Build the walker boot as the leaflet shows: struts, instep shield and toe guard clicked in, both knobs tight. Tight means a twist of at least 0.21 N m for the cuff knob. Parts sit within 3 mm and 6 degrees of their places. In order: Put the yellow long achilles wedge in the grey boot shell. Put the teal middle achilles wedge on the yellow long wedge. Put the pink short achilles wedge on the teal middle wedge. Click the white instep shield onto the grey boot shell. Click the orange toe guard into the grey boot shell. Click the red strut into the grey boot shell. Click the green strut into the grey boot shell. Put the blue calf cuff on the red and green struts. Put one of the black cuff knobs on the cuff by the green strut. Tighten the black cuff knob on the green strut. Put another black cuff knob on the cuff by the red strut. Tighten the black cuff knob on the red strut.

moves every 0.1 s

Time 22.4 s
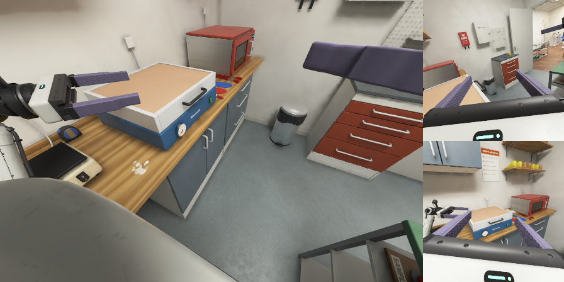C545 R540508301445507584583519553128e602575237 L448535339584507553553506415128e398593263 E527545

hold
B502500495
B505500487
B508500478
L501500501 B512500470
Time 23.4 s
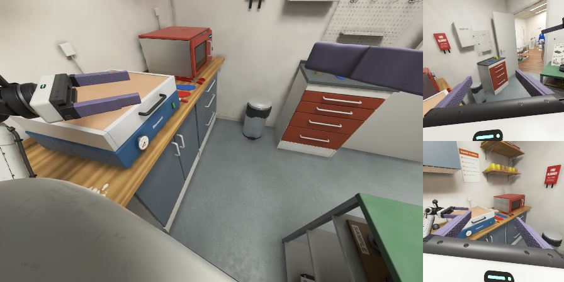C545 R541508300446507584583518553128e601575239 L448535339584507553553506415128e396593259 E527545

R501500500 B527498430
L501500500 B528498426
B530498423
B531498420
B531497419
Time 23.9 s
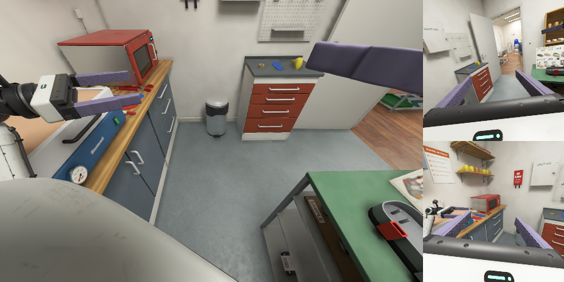C545 R541508300446507584583518553128e602575237 L448535339584507553553506415128e398593263 E527545

L501500500 B531497418
B531498419
L500500500500500500500 B531498420
B530498422
B528498425
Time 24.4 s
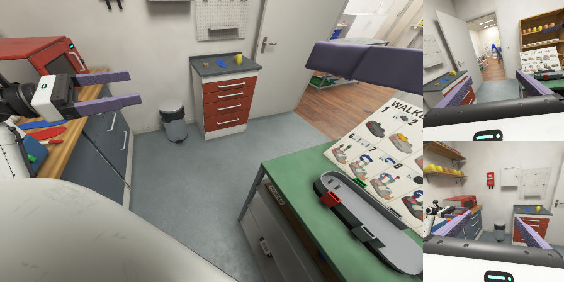C545 R541508300445507584583519553128e602575237 L448535339585507553553506415128e398593263 E527545

B527498429
B525498434
B523499440
B521499446
B518499453
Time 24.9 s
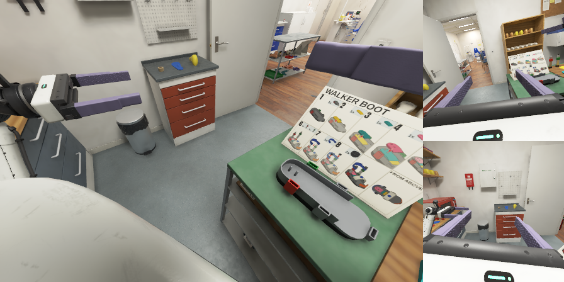C545 R541508300445507584583519553128e601575239 L448535339585507553553506415128e396593260 E527545

L499500499 B515499460
B512500468
L498500499 B509500477
B506500486
R498500500 B503500494
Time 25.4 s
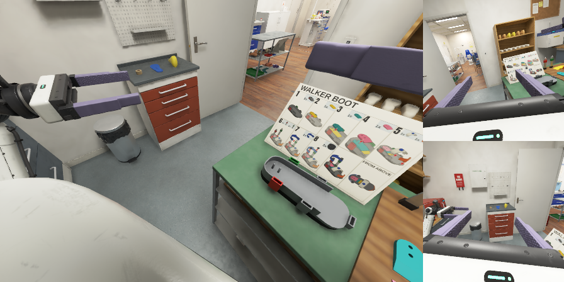C545 R541508300445507584583519553128e602575238 L448535339584507553553506415128e398593262 E527545

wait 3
L500500500
hold
hold
E494500
E474499
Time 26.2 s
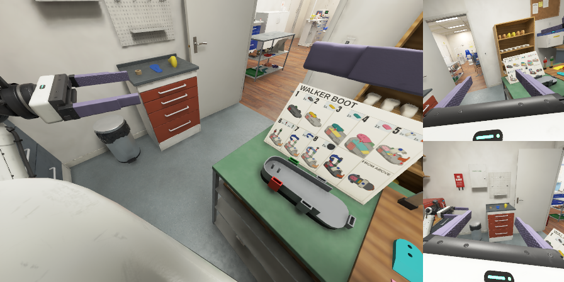C545 R540508301445507583583519553128e602575238 L447535339584507554553506416128e398593262 E527545

E444497
E410495
E382493
E363493
E358493
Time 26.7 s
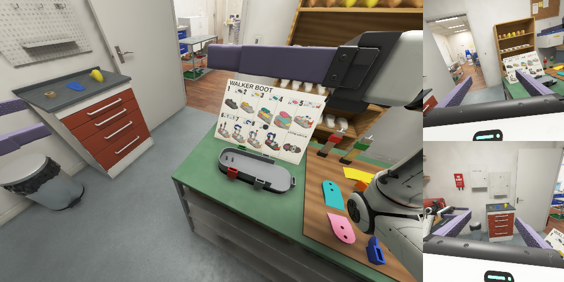C543 R502509310413507549549519585128e586575283 L402535302550507586586506449128e394593211 E500544

E366493
E386494
E417495
hold
hold
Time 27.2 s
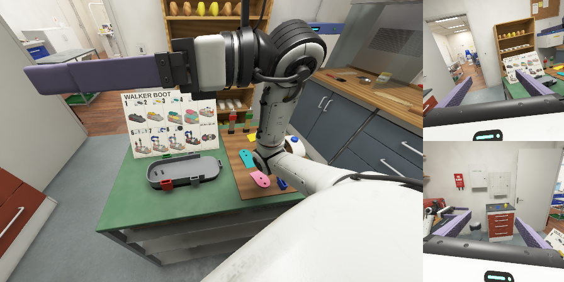C542 R457510298400507494495519598128e542576320 L378536236495507600600506504128e420594155 E467542

hold
hold
hold
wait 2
R503503503501500496460
R506507506502501491460
